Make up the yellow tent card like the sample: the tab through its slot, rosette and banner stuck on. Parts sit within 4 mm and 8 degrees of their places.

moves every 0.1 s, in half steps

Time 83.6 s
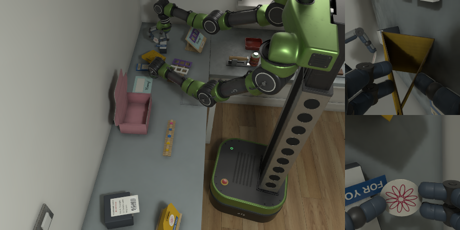C550 R471806657451587498414452516031t500476629i512523630m488524630e555744612 L475810606504535593468589468021t500521645i512480646m488485646e544767503

R498496486476562501500
R500496486476562499500
R500496486476562499500
R499494482475562497500
R499494480475562495500
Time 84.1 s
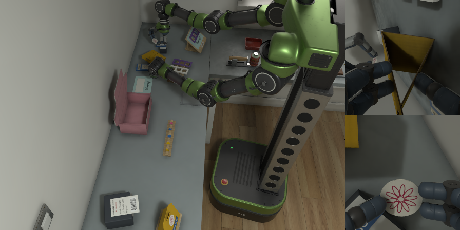C550 R470806654453588505433460562031t500476629i512523630m488524630e556744613 L475810606504535593468589468021t500521645i512480646m488485646e544767503

R499494476475562493500
R500492474475560491500
R500490470473560492500
R501486465472560490500
R500484460472560488500t500504498
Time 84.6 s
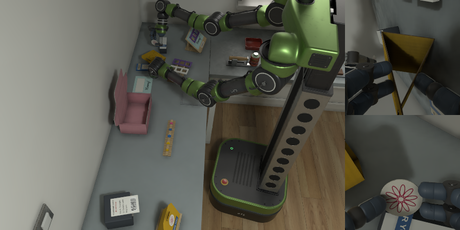C550 R470804648462592507468480593031t500476629i512523630m488524630e557746612 L475810606504535593468589468021t500521645i512480646m488485646e544767503

R500480456472558488500
R501478447472558486500
R502474441470558484500t500504499m500497499
R501468433469556482500
R504464429467556482500
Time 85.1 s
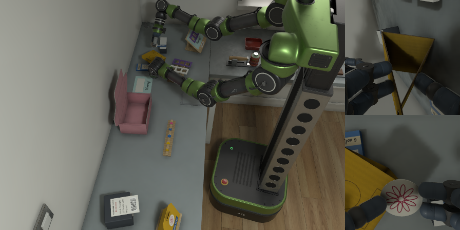C550 R470799636476597500511503599031t500476629i512524630m488524630e559751608 L475810606504535593468589468021t500521645i512480646m488485646e544767503

R505460421467554480500
R509462416467552480500
R506480425471542484500
R504502441478530487500
R501510464487516492500m500498499
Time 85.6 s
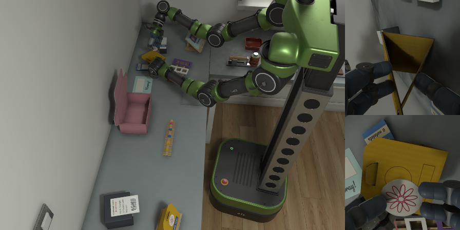C550 R471795620486598485544520588031t500476629i512524630m488524630e561758602 L475810606504535593468589468021t500521645i512480646m488485646e544767503

Rt500503499m500498500
R501502494
hold
hold
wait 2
R501496496
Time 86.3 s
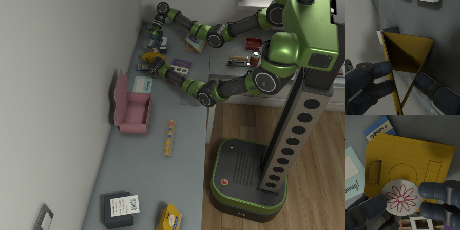C550 R471796619487598484545521587031t500476629i512524630m488524631e561758602 L475810606504535593468589468021t500521645i512480646m488485646e544767503

hold
hold
R501498496
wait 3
R495522497504504499500
R491544495508508499500
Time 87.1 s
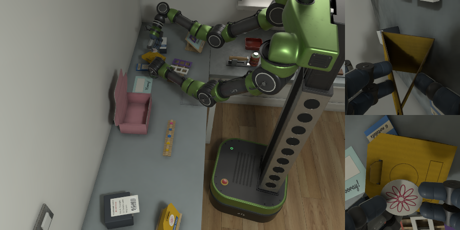C550 R470796619486598484546520587031t500476629i512524630m488524631e561758601 L475810606504535593468589468021t500521645i512480646m488485646e544767503

R491558493508508499500
R491554493506504499500
R495540495504502499500
R497524496
R499512496
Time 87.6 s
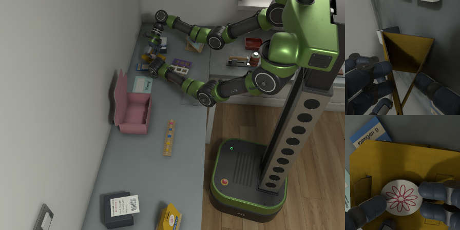C550 R468807618487599489549516586031t500476629i512524630m488524631e561760599 L475810606504535593468589468021t500521645i512480646m488485646e544767503

R501504496
hold
hold
Rt500502499i500499500
Rt500501500i500499500m500500501
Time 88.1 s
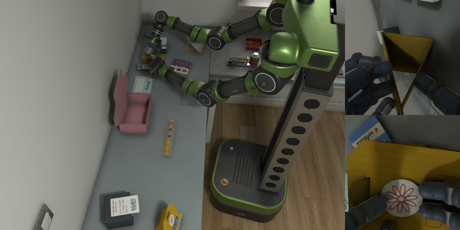C550 R468808618487599489549516586030t500476629i512524631m488523630e561760599 L475810606504535593468589468021t500521645i512480646m488485646e544767503

Rt500498500i500502500m500502500
Rt500497500i500503500m500503500
Rt500495500i500505500m500505500
R502498498t500493500i500506500m500507500
Rt500494500m500507500
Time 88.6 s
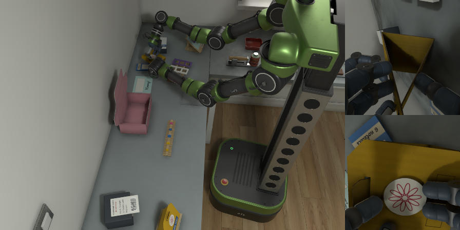C550 R468808618487599489549516586040t500471629i512528630m488528630e561760599 L475810606504535593468589468021t500521645i512480646m488485646e544767503

Rt500495500i500505500m500506501
Rt500498500
Rt500500501m500503501
hold
Rt500503499i500498500m500499500
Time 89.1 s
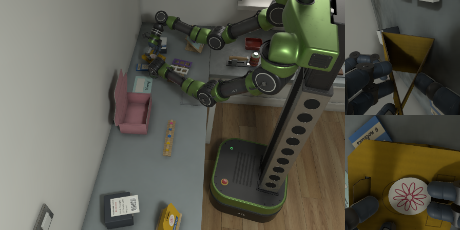C550 R468808618487599489549516586047t500468630i512532630m488531630e561760599 L475810606504535593468589468021t500521645i512480646m488485646e544767503

R502498500t500506497i500495499m500496499
Rt500507497i500493499m500494499
R502492498t500499501i500499500m500500501
R502486498
R504484497i500503501
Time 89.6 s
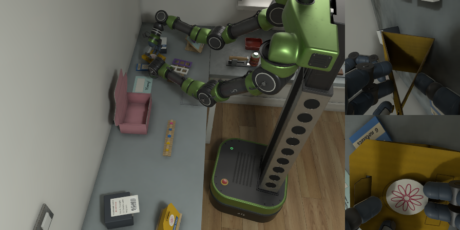C550 R468807618487599489549516586041t500470629i512529630m488529631e561760599 L475810606504535593468589468021t500521645i512480646m488485646e544767503

hold
hold
hold
hold
R499500496t500502500i500499500m500499500
R499504494t500507497i500495498m500495498
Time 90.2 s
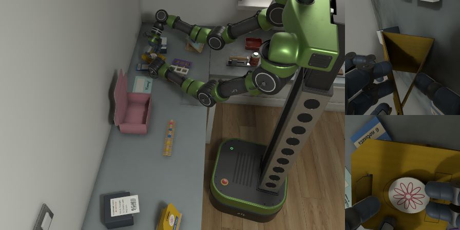C550 R468806618487599489549516586043t500470630i512530631m488530631e561760599 L475810606504535593468589468021t500521645i512480646m488485646e544767503

R499506492t500502499i500499499m500498499
R499506492t500508497i500494498m500494498
R499504494t500499501i500499501m500499501
R499504496t500503499i500497500m500497500
Rt500497502i500501501m500501501
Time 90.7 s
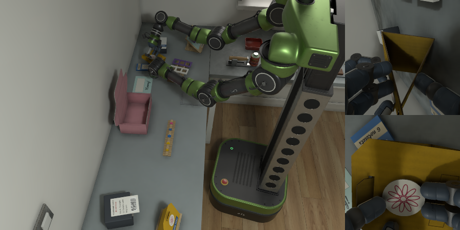C550 R468808617487599489549516586033t500475628i512525630m488525630e561760599 L475810606504535593468589468021t500521645i512480646m488485646e544767503

hold
Ri500501501m500501501
hold
Rm500501501
Rt500495500i500504500m500505501
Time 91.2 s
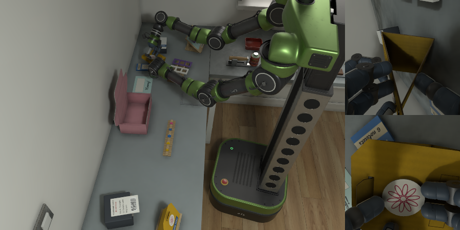C550 R468808617487599489549516586035t500473629i512526630m488525630e561760599 L475810606504535593468589468021t500521645i512480646m488485646e544767503

Rm500506501
R504498499t500494500i500505500m500507501
Rt500497500i500502500
R504500501t500500501m500505501
Rt500501500i500499500
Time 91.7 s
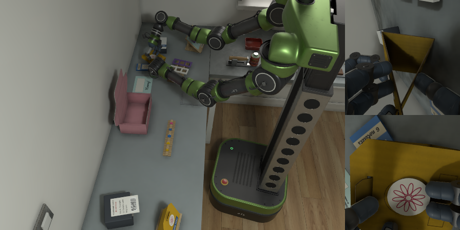C550 R468808618487599489549516586045t500468629i512530630m488531630e561760599 L475810606504535593468589468021t500521645i512480646m488485646e544767503

Rm500503502
Rt500502499m500499501
Rt500504499i500497500m500497500
Rt500501500i500500501m500499500
R502500498i500500501
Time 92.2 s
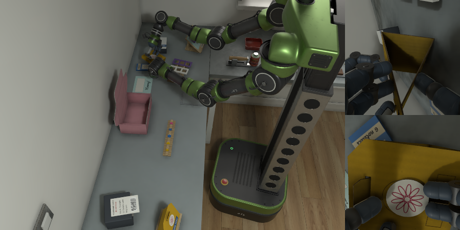C550 R468808618487599489549516586041t500471629i512528631m488529630e561760599 L475810606504535593468589468021t500521645i512480646m488485646e544767503

Ri500501500m500500501
R502498498
R502494498
R502490498i500501500
R502490498m500500501
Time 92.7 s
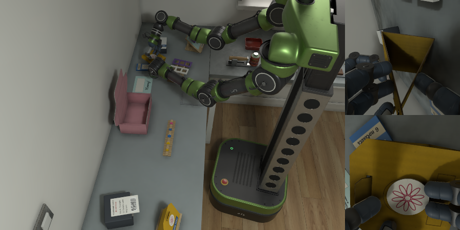C550 R468807618487599489549516586042t500470629i512529631m488530631e561760599 L475810606504535593468589468021t500521645i512480646m488485646e544767503

hold
hold
Rm500500499
hold
Rt500504500i500496500m500495499
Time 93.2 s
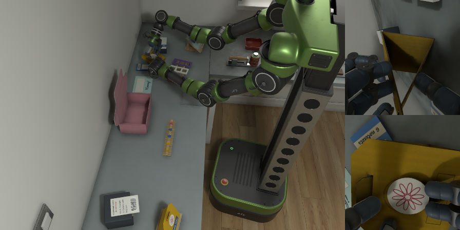C550 R468807618487599489549516586042t500470629i512530631m488529630e561760599 L475810606504535593468589468021t500521645i512480646m488485646e544767503

R502496500t500511500i500488500m500489500
R504496501t500502500i500498500m500498500
R504498501t500502500i500498500m500498500
R504498501t500502500i500498500m500498500
R502498502t500504499i500496499
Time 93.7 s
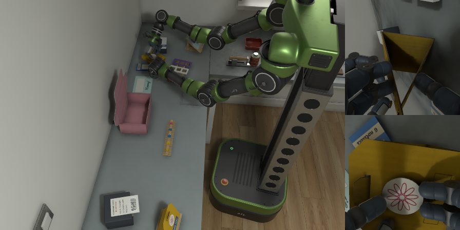C550 R469807619487599489549516586029t500477629i512523631m488523631e561760599 L475810606504535593468589468021t500521645i512480646m488485646e544767503

R502498502t500503500i500497500
Rt500501500i500499500m500499500
Rt500502499i500498499m500498499
Rt500500501i500499500m500499500
Rt500502499i500498499m500498499
